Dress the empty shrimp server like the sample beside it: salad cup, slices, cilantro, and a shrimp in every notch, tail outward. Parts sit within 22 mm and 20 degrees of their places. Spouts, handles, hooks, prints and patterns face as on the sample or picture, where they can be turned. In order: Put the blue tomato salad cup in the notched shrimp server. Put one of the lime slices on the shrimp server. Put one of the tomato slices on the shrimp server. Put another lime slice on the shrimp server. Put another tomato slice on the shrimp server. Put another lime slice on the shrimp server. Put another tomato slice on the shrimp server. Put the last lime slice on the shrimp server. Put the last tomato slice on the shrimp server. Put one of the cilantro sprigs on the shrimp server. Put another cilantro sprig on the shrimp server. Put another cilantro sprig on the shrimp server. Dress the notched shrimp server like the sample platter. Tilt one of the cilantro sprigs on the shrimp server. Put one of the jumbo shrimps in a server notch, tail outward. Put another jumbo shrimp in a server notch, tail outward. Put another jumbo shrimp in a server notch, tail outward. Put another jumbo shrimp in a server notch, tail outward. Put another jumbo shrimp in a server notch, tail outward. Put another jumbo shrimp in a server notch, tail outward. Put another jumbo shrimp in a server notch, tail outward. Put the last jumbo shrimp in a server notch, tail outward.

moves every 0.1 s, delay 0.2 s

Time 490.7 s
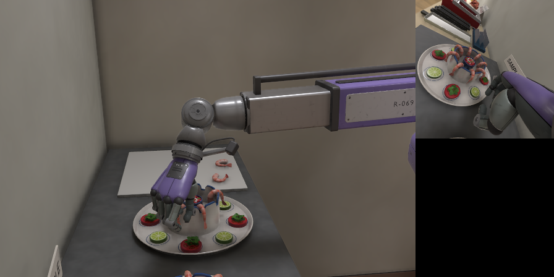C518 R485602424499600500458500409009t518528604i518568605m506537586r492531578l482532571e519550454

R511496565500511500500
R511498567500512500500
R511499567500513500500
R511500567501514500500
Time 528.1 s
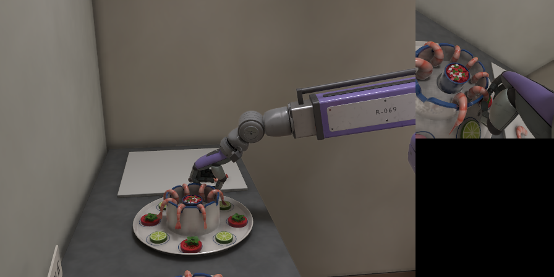C518 R496619494496600502405495532000t518536604i519556604m507535582r491530574l482532566e551565484

Rt501500500i500501500r500500501l500500501
Rt500499500r500500501l500500501
Rr500500499l501500500
Rt500498500i500501500r500500499l500500499
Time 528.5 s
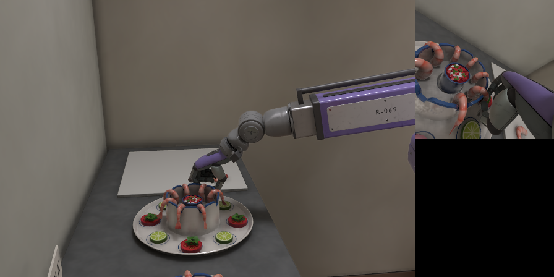C518 R496619494496600502405495532000t518536604i519557604m507535582r491530574l482532566e551565484

Rt500498500
Rt500495500i499505501l500500501
Rt500493500i499508501m500501503r500500502l500501502
Rt500496500i499507501r500501503
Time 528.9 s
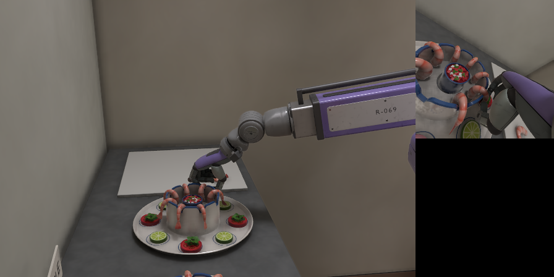C518 R496619494496600502405495532000t518533604i519559604m507535582r491530574l482531565e551565484

Rt500499500m500501503r500501503l500501502
Rm500501502r500501502l501500503
Rm500501502l501500503
Rr500500501
hold
R501498502
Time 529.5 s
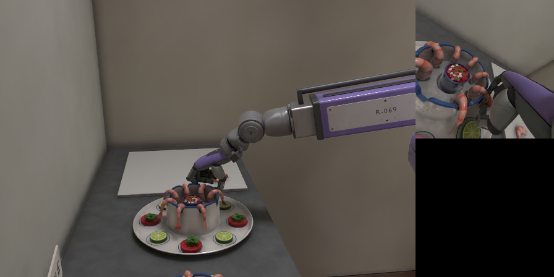C518 R496619494496600502405495532007t518529604i518566605m507536586r491531578l482532570e551565484

R502497503
R503495505500501500500
R504492507499503499500
R504488507499506498500
R503485506498508496500
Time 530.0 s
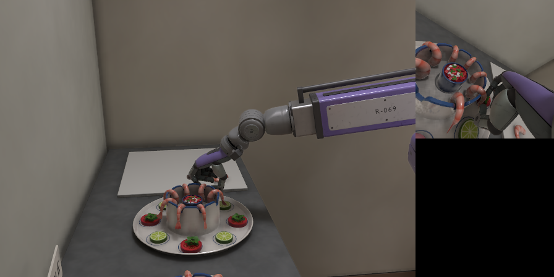C518 R497617496496600501406496534007t518529604i518566605m507537586r491531578l482532570e551564485

R502487504499507497500
R501492503
hold
hold
